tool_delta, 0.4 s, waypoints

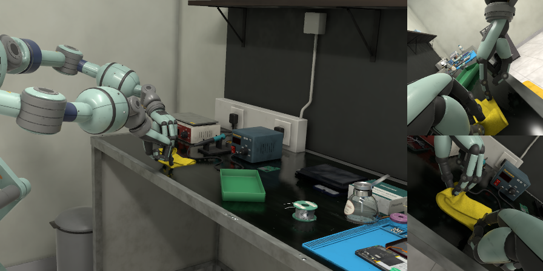R -127 448 1425, 0 100 1, 81 -1 59, 0, tips 33 78 94, 29 111 121, 5 40 64, -10 38 59. L -107 423 1560, 18 94 -29, -52 34 78, 1, tips 15 -39 123, 24 -54 125, 7 -55 124, -10 -43 56. Camera 460, 1 23 97, 100 -4 0

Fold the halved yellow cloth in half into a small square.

R500500503500500500500t500500500i500499500m500500500r500500500 L500500500500500500499t501489496i498506498m500504498r500500500
